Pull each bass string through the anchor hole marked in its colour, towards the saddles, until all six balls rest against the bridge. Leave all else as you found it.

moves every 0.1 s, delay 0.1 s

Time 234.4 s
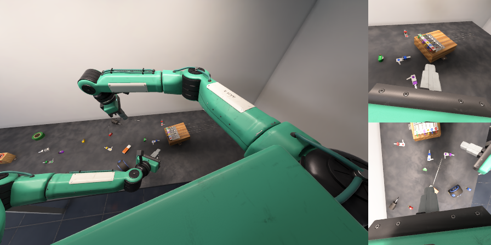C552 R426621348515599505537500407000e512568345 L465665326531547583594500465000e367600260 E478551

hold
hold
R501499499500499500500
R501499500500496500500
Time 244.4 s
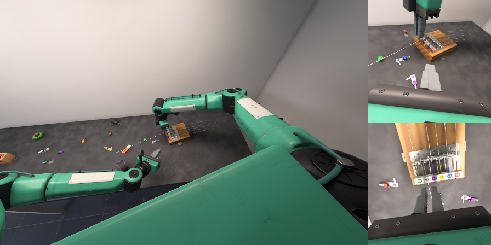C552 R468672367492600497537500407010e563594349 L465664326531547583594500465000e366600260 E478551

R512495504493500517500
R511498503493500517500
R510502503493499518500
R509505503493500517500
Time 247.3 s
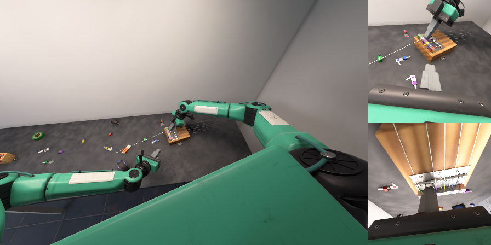C552 R475677371450584480537500407000e583605340 L464664326531547583594500465000e366600260 E478551

R505495502e502495502
R510494504
R518495507500500501500
R526497509499500502500
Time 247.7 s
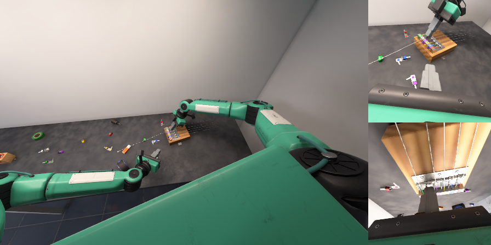C552 R478676372449584480537500407000e587603340 L464664326531547583594500465000e366599260 E478551

R532498511499500502500
R534499512499500503500
R536500513498500504500
R538501514498500504500e517498492
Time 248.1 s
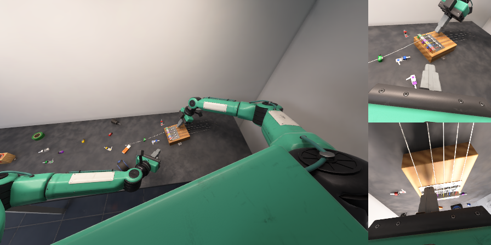C552 R492675378446582479537500407000e596603337 L464664326531547583594500465000e366599260 E478551

R539503514498500504500e515498493
R539505514499500504500e513501493
R538507513499500503500e510503493
R536507513499500503500e506503495
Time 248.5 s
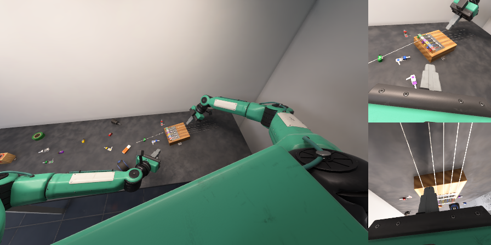C552 R510678385441578477537500407000e603603333 L464664326531547583594500465000e366599260 E478551

R536508513499500503500e503503496
R537509513499500503500e501504497
R539509514499500503500
R539509514499500503500
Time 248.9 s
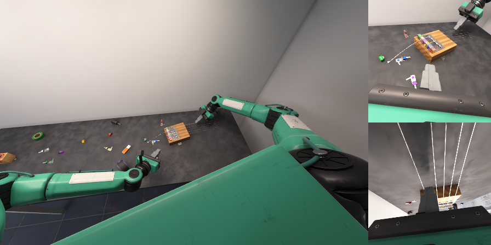C552 R526682391438574475537500407000e605604331 L464665326531547583594500465000e366600260 E478551

R536508512499500503500
R533507511499500502500
R530507510499500501500
R527505510
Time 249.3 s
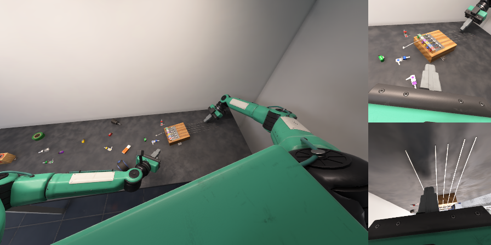C552 R542686398435571474537500407000e602607331 L464665326531547583594500465000e366600260 E478551

R523504508500500500500
R519502506
R515501504
R510501503
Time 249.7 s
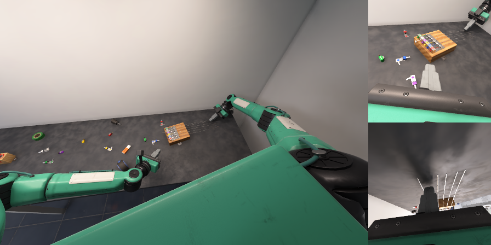C552 R552688402434571474537500407000e598607333 L464665326531547583594500465000e366600260 E478551

R505500500500500500500
R501499499
hold
hold
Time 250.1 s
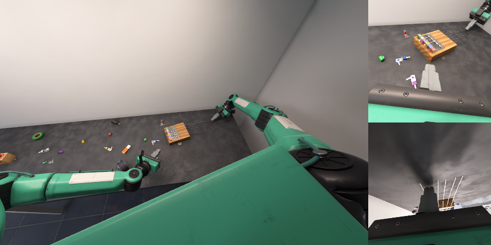C552 R554689403434570474537500407000e596607334 L464665326531547583594500465000e366600260 E478551

hold
hold
R499498498
hold
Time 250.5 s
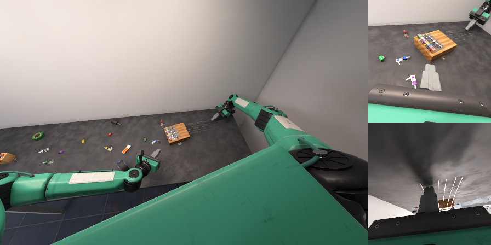C552 R554689403434571474537500407000e596607334 L464665326531547583594500465000e366600260 E478551

R499498498
hold
hold
hold
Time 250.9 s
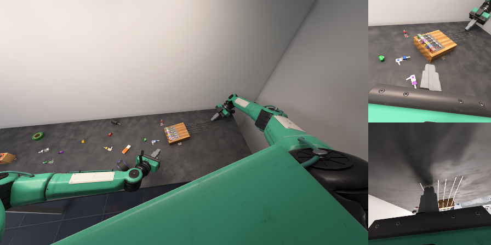C552 R554689403434571474537500407000e596607334 L464665326531547583594500465000e366600260 E478551

hold
hold
hold
hold
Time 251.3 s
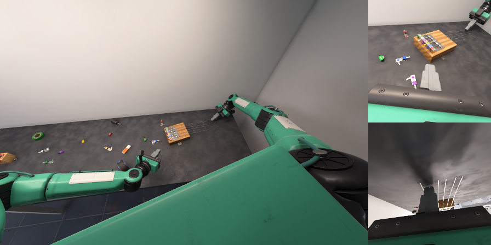C552 R554689403434571474537500407000e596607334 L464665326531547583594500465000e366600260 E478551

hold
hold
hold
hold
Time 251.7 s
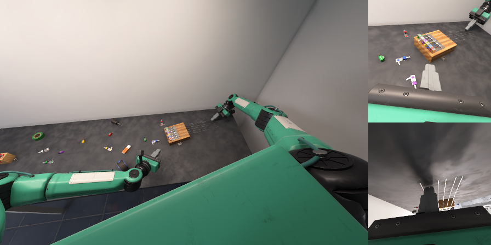C552 R554689403434571474537500407000e596607334 L464665326531547583594500465000e366600260 E478551

hold
R501498499
R502498500
R503498500
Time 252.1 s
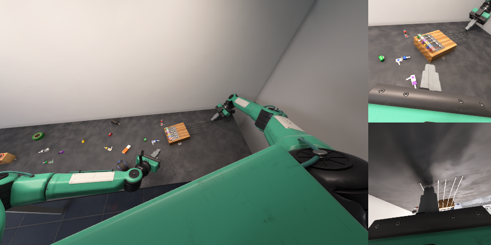C552 R554689403434571474537500407000e596607334 L464665326531547583594500465000e366600260 E478551

R503498499
hold
hold
hold
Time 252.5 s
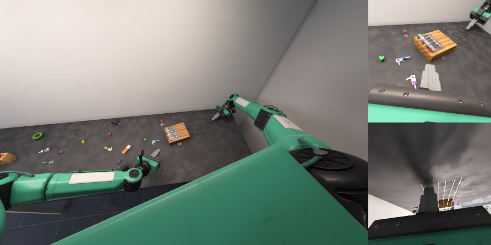C552 R556689403434571474537500407000e596607334 L464665326531547583594500465000e366600260 E478551

R500498499500500500510
hold
hold
hold
R499498498
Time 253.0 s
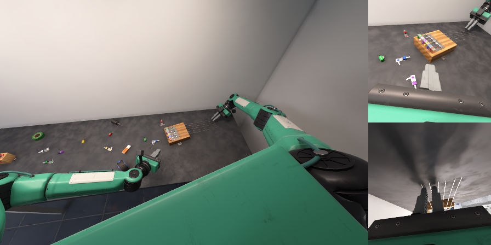C552 R556689403434570474537500407010e595607334 L464665326531547583594500465000e366600260 E478551

R497494497
R495490497501500499500e510493499
R491483496501500498500
R487476495501500497500
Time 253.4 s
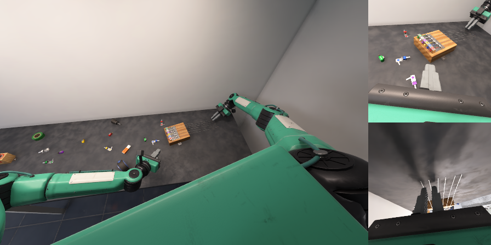C552 R554686403435571474537500407010e601604333 L464665326531547583594500465000e366600260 E478551

R481474492501500496500
R474477487502500497500
R467484482502500497500
R463489478501500497500e508493498
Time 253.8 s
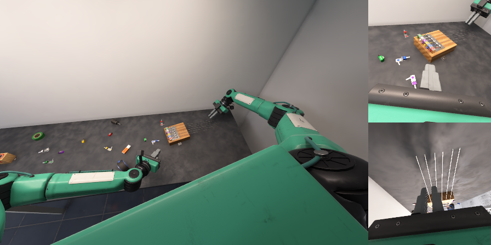C552 R545676399439575476537500407010e610600330 L464664326531547583594500465000e366600260 E478551

R460492476501500497500e503495501
R459494476501500497500e499498501
R459494475501500497500e495500503
R459494475502500497500e493500505
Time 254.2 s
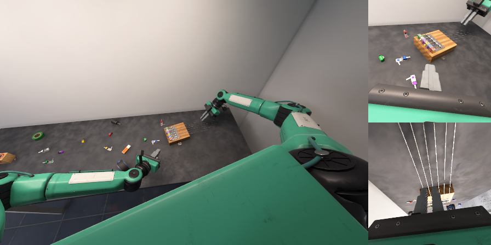C552 R527674388443579477537500407010e611598331 L464664326531547583594500465000e366599260 E478551

R459494476502500497500
R459494476501500497500
R460494476501500497500
R461496476501500497500
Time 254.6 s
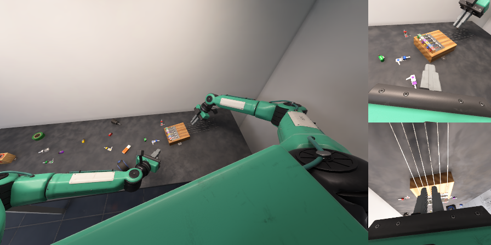C552 R509671378446582479537500407010e607598333 L464665326531547583594500465000e366600260 E478551

R464498479501500497500e481503510
R468501482e481504509
R474505486e483506506
R480507489
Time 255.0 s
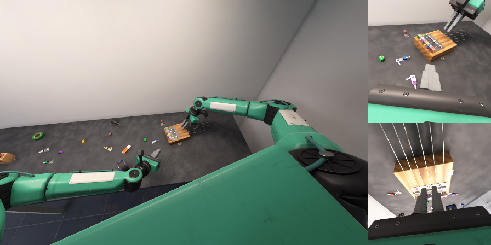C552 R494672369449584479537499407010e599600336 L464665326531547583594500465000e366600260 E478551

R487504493501500500500
R492502495
R497501497
R499500498
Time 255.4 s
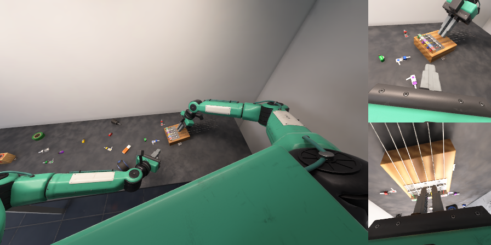C552 R489674367449584480537500407010e597602337 L464665326531547583594500465000e366600260 E478551

hold
hold
R500500499
R500501499
R500504499
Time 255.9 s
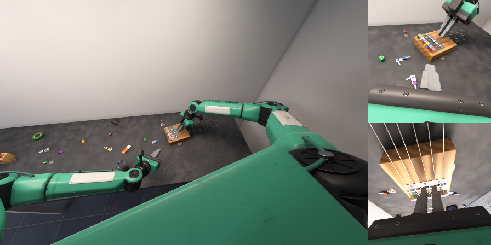C552 R489674367449584480537500407010e597602337 L464665326531547583594500465000e366600260 E478551

R500506499
R500507499
R500506499
R500504499
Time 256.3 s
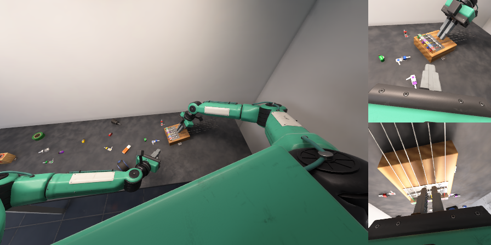C552 R489677367449584480537500407010e596604336 L464665326531547583594500465000e366600260 E478551

R500502499
hold
hold
R500499499500500500490
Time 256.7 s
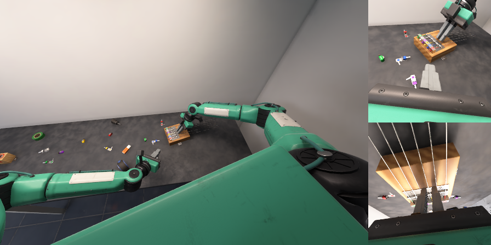C552 R489678367449584480537500407010e595604336 L464665326531547583594500465000e366600260 E478551

hold
hold
hold
hold
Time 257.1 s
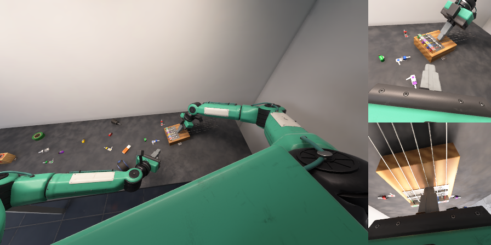C552 R489678367449584480537500407000e595604336 L464665326531547583594500465000e366600260 E478551

R501499499
R501499500
R501499500
hold
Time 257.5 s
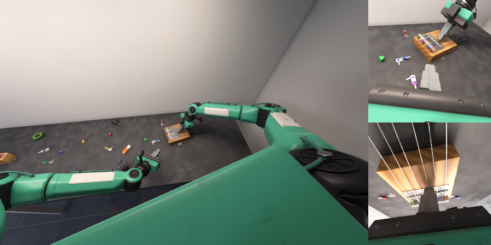C552 R489678367449584480537500407000e596604336 L464665326531547583594500465000e366600260 E478551

hold
hold
hold
R501499499
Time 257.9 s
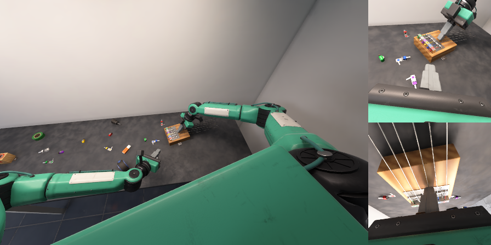C552 R489678367449584480537500407000e596604336 L464665326531547583594500465000e366600260 E478551

hold
hold
hold
R500499499500500500510
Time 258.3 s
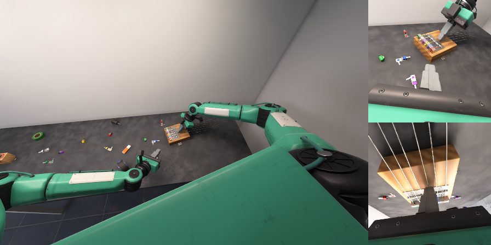C552 R489678367449584480537500407000e596604336 L464665326531547583594500465000e366600260 E478551

hold
hold
hold
R500497499
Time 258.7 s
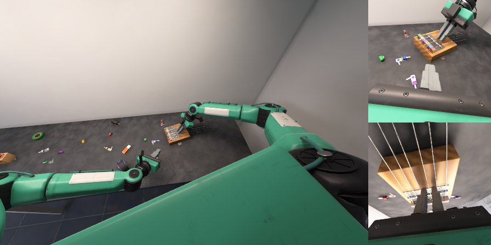C552 R489679367449584480537500407010e596604336 L464665326531547583594500465000e366600260 E478551

R500494499
R501488499
R503481499
R510477497500500501540
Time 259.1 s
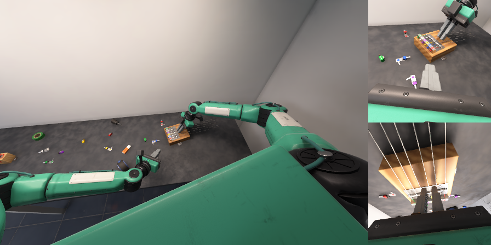C552 R490675367449584480537500407010e598602336 L464665326531547583594500465000e366600260 E478551

R520476495499500502540
R530475493499500502540
R537475491499500503522
R539475490498500504500e536480484
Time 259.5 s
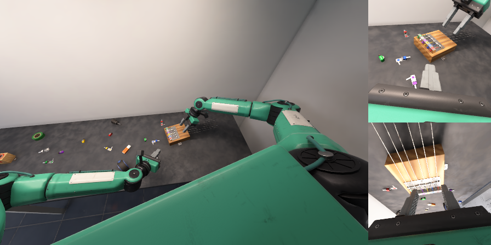C552 R500664366447582479537500407063e611595332 L464665326531547583594500465000e366600260 E478551

R540476490498500504500
R540475491498500504500
R540475490498499504500
R534479491499499503500
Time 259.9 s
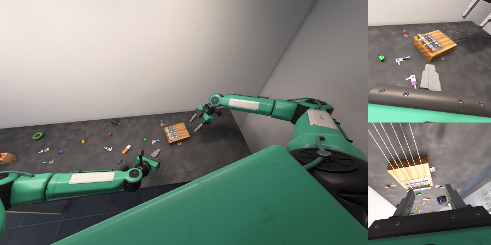C552 R518654362442578478536500407066e627586322 L464665326531547583594500465000e366600260 E478551

R522485494499500502500
R511492496
hold
R500499499
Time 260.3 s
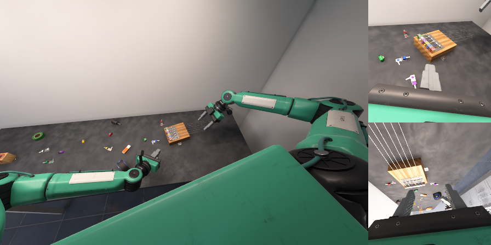C552 R527649360440577477536500407066e631582319 L464665326531547583594500465000e366600261 E478551

hold
hold
hold
L502497500501501499500
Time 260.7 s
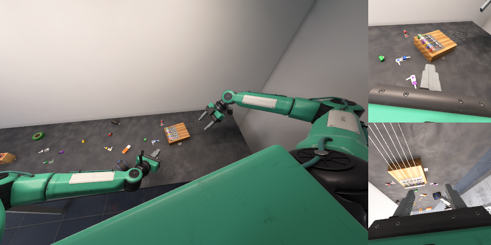C552 R527649360440577476537500407066e631582318 L464665326531547583594500465000e366600260 E478551

L506495504502503498500
L510492508503505497500
L514488511504508495500
L517484512505510494500
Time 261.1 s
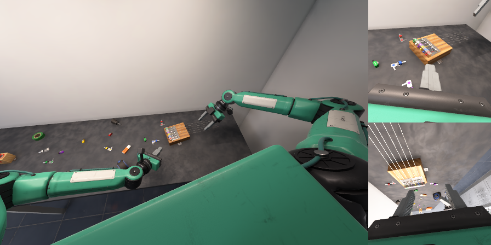C552 R527649360440577476537500407066e631582318 L469661330540542582591497458000e366600261 E478551

L519483513506512494500
L521482513506514494500
L522482512505517495500
L521482510505518497500e503496507
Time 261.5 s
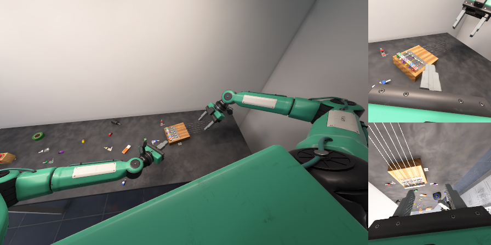C552 R527649360440577476537500407066e631582318 L478654336559531574579494439000e367600263 E478551

L519484509504519499500e503496508
L516488507503521502500e503498506
L511493506501521505500e504499505
L505498505500519508500e504499505
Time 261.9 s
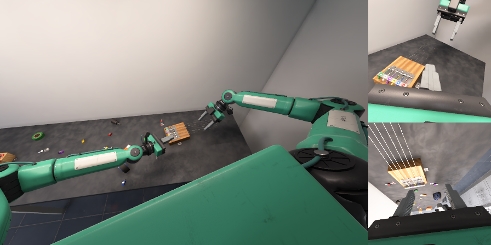C552 R527649360440577476537500407066e631582318 L485649340578531554557498418000e369597266 E478551

L498504505498518511500e504500505
L490509506496516515500e504500505
L482513508495514518500e504499506
L473515509494511520500e505500506
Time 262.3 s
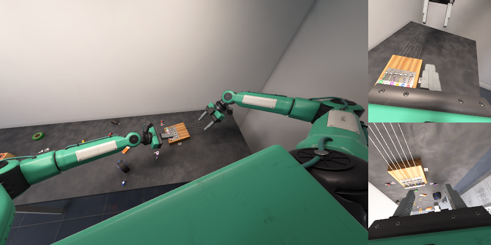C552 R527649360440577476537500407066e631582318 L482653344580550532535504406000e370597268 E478551

L466516511493507521500e504499506
L460515512492504522500e505498507
L455513513491501523500e505498507
L452509513492499523500e505498507
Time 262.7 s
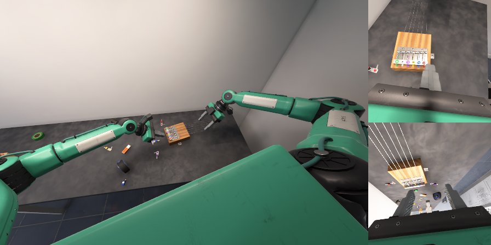C552 R527649360440577476537500407066e632582318 L464660350561577519527502404000e372596270 E478551

L452506512492497521500e505498506
L453503510492495520500e505498506
L456501507493494518500e504498506
L461499505494494516500e504498506
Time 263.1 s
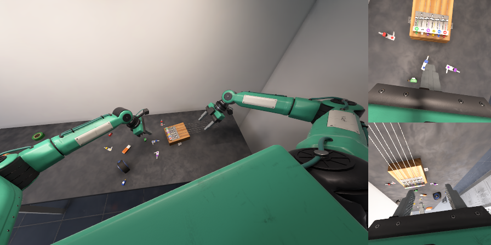C552 R527649360440577476537500407066e632582318 L444662354534593512534499406000e373595272 E478551

L467497504495495513500e504498505
L474496503497495510500e504499505
L481497501498496508500e503500503
L488497499498498505500e503500503
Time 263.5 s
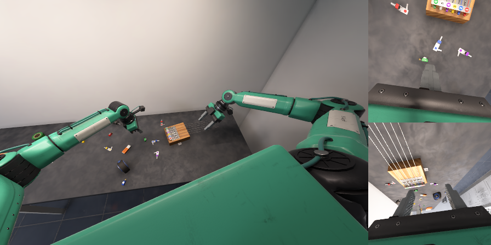C552 R527649360440577476537500407066e632582318 L432661356518598508541500409000e373594273 E478551

L495498499
L499499499500500501500
hold
hold
